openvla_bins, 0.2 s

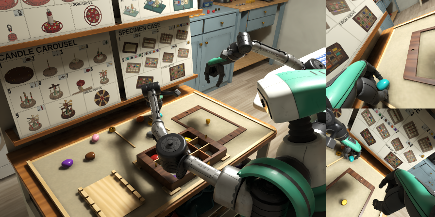R 215 -113 1243, -3 86 51, -72 -37 59, 19, tips 15 23 124, 15 71 125, 6 43 74, -9 40 66, -21 39 59. L -23 25 1317, 1 82 58, -7 57 -82, 14, tips 15 -26 125, 15 -67 126, 6 -43 74, -10 -40 66, -21 -39 60. Base. Camera 709, 1 -86 -50

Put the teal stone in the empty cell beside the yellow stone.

128 128 128 128 128 128 51 128 128 128 128 128 128 128 128 128 128 128 128 128 128 128 128 128 128 128 128 128 0 128 127 127 128 129 127 128 128 128 128 128 127 128 128 128 128 128 128
